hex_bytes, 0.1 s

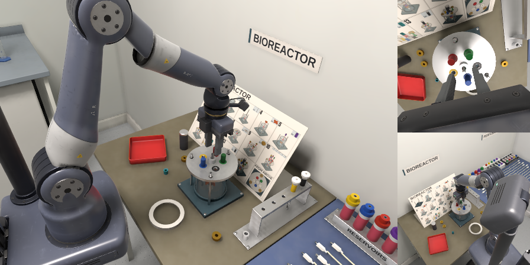R 56 573 685, -1 100 0, 56 1 -83, 37. Base. Camera 772, 1 60 80, 100 -2 0

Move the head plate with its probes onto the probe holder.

80080583B800800800AA7800800800
